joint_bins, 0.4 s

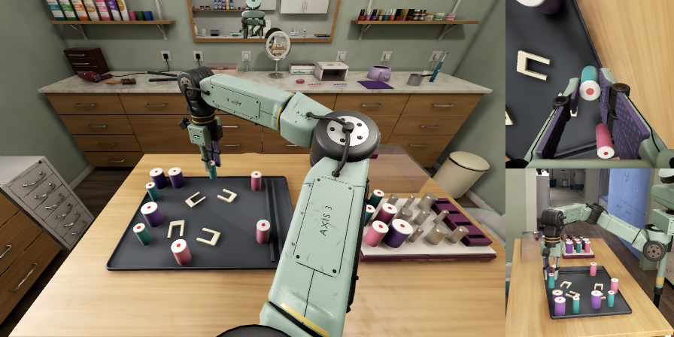R joints 32 113 -86 88 -68 94 -10, 747 141 87, 0 0 -100, 92 -38 0, 23. Torso joints 592. Base. Camera 242 1 473, 78 1 -63, 1 -100 0

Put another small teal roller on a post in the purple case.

153 136 161 130 137 157 119 28 128 128 128 128
